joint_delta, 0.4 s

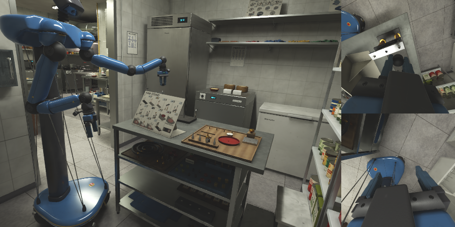R joints 0 -31 140 0 -100 -4, 269 -215 918, 15 0 -99, 8 -100 1, 94. L joints 27 66 50 0 -112 91, 670 517 1161, 5 3 -100, 88 46 6, 29. Torso joints 735. Base. Camera 742 -1369 1383, 1 96 -26, 100 0 5

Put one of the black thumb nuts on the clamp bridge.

R519501497506501483500 L495497511496493504471 B497540500
